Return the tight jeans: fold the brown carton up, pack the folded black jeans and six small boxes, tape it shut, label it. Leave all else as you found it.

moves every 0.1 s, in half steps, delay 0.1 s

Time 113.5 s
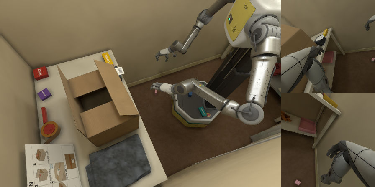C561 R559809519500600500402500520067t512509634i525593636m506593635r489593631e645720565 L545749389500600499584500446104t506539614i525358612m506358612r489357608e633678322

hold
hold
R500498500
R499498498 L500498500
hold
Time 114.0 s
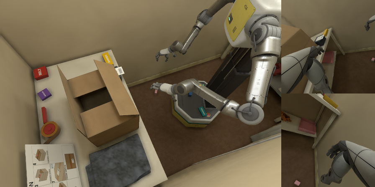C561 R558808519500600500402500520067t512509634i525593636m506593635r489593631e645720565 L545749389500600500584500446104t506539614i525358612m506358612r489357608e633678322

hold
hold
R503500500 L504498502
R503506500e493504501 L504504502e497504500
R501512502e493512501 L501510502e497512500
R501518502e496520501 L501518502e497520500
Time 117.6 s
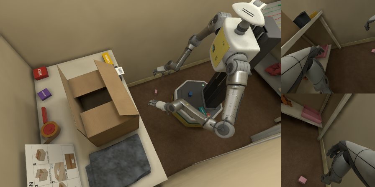C561 R558874519500600500402500520067t512509634i525593636m506593635r489593631e644783564 L545815388500600500584500446104t506539614i525358612m506358612r489357608e633741322

R500538500e499540498 L501538502e500540500
R500538500e499540498 L503536500e500540500
R501540502e499540498 L502536499e500540500
R501538502e497540500 L501538502e498540501
R501538502e497540500 L501538502e497540500
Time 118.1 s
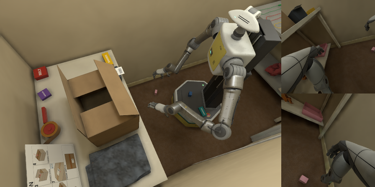C561 R558885519500600500402500520067t512509634i525593636m506593635r489593631e644794564 L545825388500600499584500446104t506539614i525358612m506358612r489357608e633752322

R500540500e499542498 L501540502e498542501
R500542500e499542498 L501540502e498542501
R503540500e499542498 L501538502e498542501
R501538502e500540500 L500538500e500540500
R501538502e499540498 L501538502e500540500
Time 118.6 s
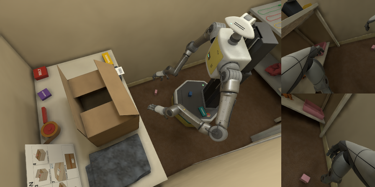C561 R558896519500600500402500520067t512509634i525593636m506593635r489593631e644805564 L545836388500600500584500446104t506539614i525358612m506358612r489357608e633763322

R500538500e497540500 L501536502e500540500
R500536500e497540500 L501534502e499538498
R500532500e500540503 L503532500e499536498
R501528502e499538506 L501526502e497534497
R501522502e498528504 L500520500e497526497
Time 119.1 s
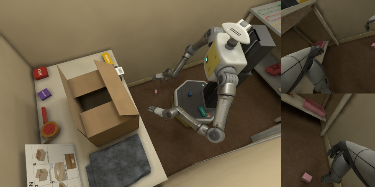C561 R558906519500600500402500520067t512509634i525593636m506593635r489593631e644815564 L545846388500600500584500446104t506539614i525358612m506358612r489357608e633773322

R502514499e498518501 L500514500e499516498
Le500508500
hold
hold
hold
R500502500 L501500502
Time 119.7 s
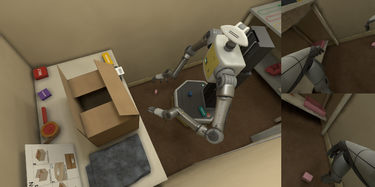C561 R558908519500600500402500520067t512509634i525593636m506593635r489593631e644820565 L545848388500600500584500446104t506539614i525358612m506358612r489357608e633777322

R500508500e499508498 L501506502e498508501
R501518502e499520498 L501518502e500520500
R501532502e499534498 L501532502e500534500
R500544500e499542496 L501544502e500544503
R500552500e497546493 L501552502e500548503
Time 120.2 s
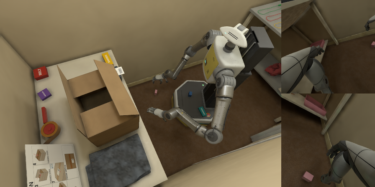C561 R558913519500600500402500520067t512509634i525593636m506593635r489593631e644824565 L545853388500600500584500446104t506539614i525358612m506358612r489357608e633781322

R500546500e499544496 L500546500e501546502
R501544502e499542498 L500542500e501544502
R501538502e500540500 L503538500e500540500
R500538500e499540498 L503538500e500540500
R500538500e499540498 L500536500e500540500
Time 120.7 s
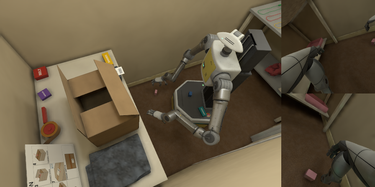C561 R558925519500600500402500520067t512509634i525593636m506593635r489593631e644835564 L545866388500600500584500446104t506539614i525358612m506358612r489357608e633793322

R500538500e497540500 L500536500e498540501
R500538500e499540498 L501538502e498540501
R501538502e499540498 L501538502e500540500
R501538502e500540500 L501536502e500540500
R500536500e498540501 L500534500e499538498
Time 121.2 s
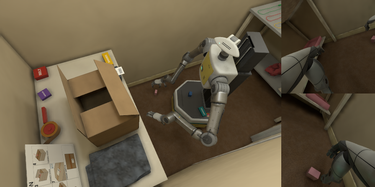C561 R558936519500600500402500520067t512509634i525593636m506593635r489593631e644846564 L545876388500600500584500446104t506539614i525358612m506358612r489357608e633804322

R500530500e499540506 L500528500e497534497
R500516500e499528506 L501516502e497522497
Re500510503 Le499508498
hold
hold
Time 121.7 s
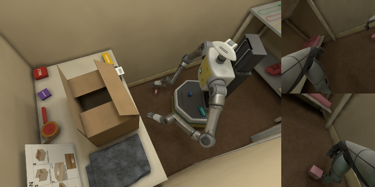C561 R558942519500600500402500520067t512509634i525593636m506593635r489593631e644854565 L545882388500600500584500446104t506539614i525358612m506358612r489357608e633811322

hold
hold
R503528495
R505556491
R505564491
